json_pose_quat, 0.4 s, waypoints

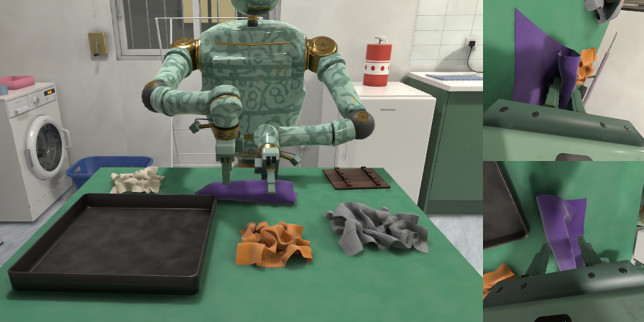R 519 -50 83, -20 -2 -98, -98 -3 20, 55. L 527 72 31, 87 5 -50, 50 4 87, 15. Base. Camera 1461 57 479, -93 -7 -36, -7 100 -1
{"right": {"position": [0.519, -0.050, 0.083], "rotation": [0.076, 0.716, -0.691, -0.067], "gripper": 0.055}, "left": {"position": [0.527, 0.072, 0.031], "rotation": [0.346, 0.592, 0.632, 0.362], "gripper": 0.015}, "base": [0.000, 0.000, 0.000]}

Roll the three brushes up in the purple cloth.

{"right": {"position": [0.505, -0.062, 0.086], "rotation": [0.006, 0.719, -0.695, 0.004]}, "left": {"gripper": 0.008}}
